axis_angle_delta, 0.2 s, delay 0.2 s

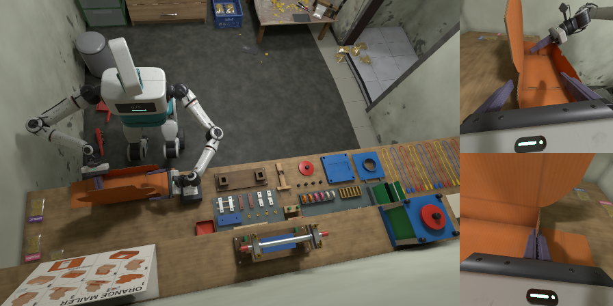R 562 -217 795, 81 7 -58, 8 -100 0, 3. L 545 53 832, -4 -91 -42, -98 -6 21, 128. Base. Camera 969 289 2326, -37 13 -92, 10 99 10

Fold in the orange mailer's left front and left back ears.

right position: 0.0 0.0 -0.1; rotation: -0.15 -0.47 -0.87 0.3; gripper: 0.0
left position: -7.5 0.0 0.5; rotation: 0.38 0.53 -0.76 11.9
base: 0.0 0.0 0.0
